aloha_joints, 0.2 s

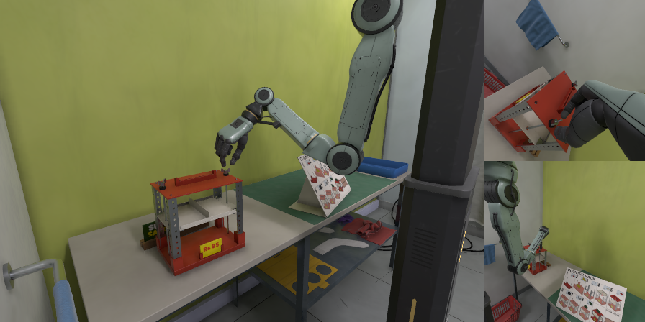R joints -14 2 127 33 -98 -66, 470 213 310, 33 3 -94, 3 100 4, 9, tips 20 36 149, 21 77 150, 8 52 89, -13 48 79. Torso joints 830. Base. Camera -204 792 528, 70 -67 -24, -70 -72 -2
[-0.242, 0.037, 2.223, 0.576, -1.705, -1.159, 0.08, 0.020, 0.036, 0.149, 0.021, 0.077, 0.150, 0.008, 0.052, 0.089, -0.013, 0.048, 0.079, 0.830, 0.000, 0.000, 0.000]

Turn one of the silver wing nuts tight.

[-0.228, 0.061, 2.161, 0.663, -1.736, -1.310, 0.07, 0.020, 0.038, 0.148, 0.021, 0.076, 0.149, 0.008, 0.052, 0.090, -0.014, 0.048, 0.079, 0.830, 0.000, 0.000, 0.000]
